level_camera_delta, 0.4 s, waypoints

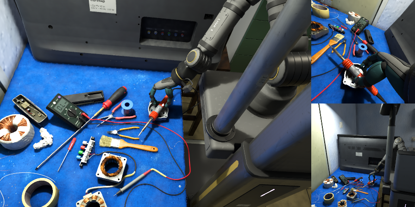R 94 750 498, 3 93 -36, -93 15 32, 32, tips 13 17 104, 18 62 105, 3 62 106. Camera 813, 8 83 55, 100 -10 0

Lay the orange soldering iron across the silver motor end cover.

R495452501512500497514t500492500i500506500m500507500
